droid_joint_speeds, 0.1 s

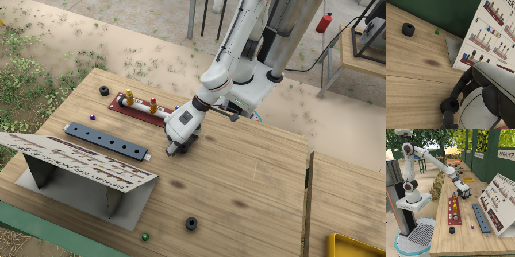R joints -14 6 121 -46 27 50, 613 101 9, 0 0 -100, 98 -18 0, 15, tips 24 40 154, 25 90 156, 9 62 96, -14 58 86, -30 57 77. Torso joints 399. Camera 946 340 767, -47 -29 -83, -64 76 9

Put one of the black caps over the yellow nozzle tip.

[0.02, -0.05, -0.03, 0.11, 0.06, -0.16, 1.00, 0.000, 0.000, 0.000, 0.000, 0.000, 0.000, 0.000, 0.000, -0.011, 0.000, 0.003, -0.011, 0.000, 0.000, 0.000, 0.000]
